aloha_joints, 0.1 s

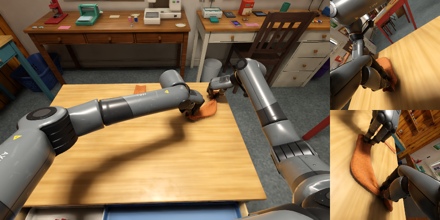R joints 26 38 2 78 69 -79 -68, 636 -370 134, 22 -3 -98, 43 90 6, 0, tips 15 37 125, 24 50 125, 6 49 125, -13 40 59. L joints 72 13 -76 79 67 -47 2, 540 -222 157, 9 1 -100, -21 98 0, 0, tips 16 -38 125, 24 -52 125, 6 -48 125, -14 -43 56. Torso joints 591. Base. Head -12 49. Camera 126 -15 678, 65 -13 -75, -20 -98 0
[1.261, 0.229, -1.330, 1.372, 1.165, -0.813, 0.027, 0.00, 0.016, -0.038, 0.125, 0.024, -0.052, 0.125, 0.006, -0.048, 0.125, -0.014, -0.043, 0.056, 0.450, 0.660, 0.029, 1.359, 1.196, -1.372, -1.192, 0.00, 0.015, 0.037, 0.125, 0.024, 0.050, 0.125, 0.006, 0.049, 0.125, -0.013, 0.040, 0.059, 0.591, 0.000, 0.000, 0.000, -0.201, 0.852]

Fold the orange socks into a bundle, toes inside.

[1.269, 0.246, -1.319, 1.399, 1.169, -0.829, 0.035, 0.00, 0.020, -0.066, 0.113, 0.023, -0.036, 0.119, 0.006, -0.036, 0.118, -0.013, -0.043, 0.056, 0.453, 0.670, 0.036, 1.392, 1.200, -1.395, -1.161, 0.00, 0.020, 0.066, 0.112, 0.023, 0.036, 0.118, 0.006, 0.037, 0.118, -0.013, 0.041, 0.058, 0.591, 0.000, 0.000, 0.000, -0.201, 0.852]
